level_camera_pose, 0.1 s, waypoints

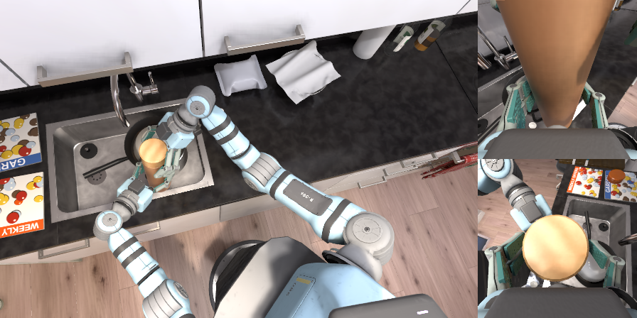R -185 761 261, -59 72 -37, -49 4 87, 105. L -188 859 257, 38 47 79, 89 5 -46, 72. Camera 1052, 7 94 32, 100 -7 0
R454690315441572463451504587105 L453715314538547579589505454072

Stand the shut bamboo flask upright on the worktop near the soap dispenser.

R457694317430559459450501587105 L459713318540537584590501457062
